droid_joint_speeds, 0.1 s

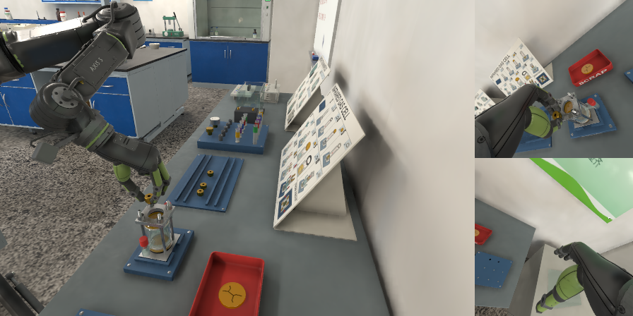R joints 117 37 -76 94 82 -98 56, 502 -149 423, 0 0 -100, 100 0 0, 96, tips 15 -12 123, 21 106 124, 4 106 125, -13 107 122, -28 104 102. L joints 113 53 -125 131 51 -87 109, 434 270 135, 1 14 -99, -87 -48 -8, 11, tips 16 -33 124, 24 -58 125, 7 -59 125, -10 -41 58, -21 -41 52. Torso joints 449. Base. Camera 787 -55 467, -38 79 -48, 90 44 1

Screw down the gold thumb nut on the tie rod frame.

[0.00, 0.00, 0.00, -0.01, 0.00, 0.00, 0.00, 0.00, 0.000, 0.000, 0.000, 0.000, 0.000, 0.000, 0.000, 0.000, 0.000, 0.000, 0.000, 0.000, 0.000, 0.000, 0.000, 0.19, 1.00, -0.18, 0.06, -0.24, 1.66, -2.32, 1.00, 0.000, 0.000, 0.000, 0.000, 0.000, 0.000, 0.000, 0.000, 0.000, 0.000, 0.000, 0.000, 0.000, 0.000, 0.000, 0.000, 0.000, 0.000, 0.00]
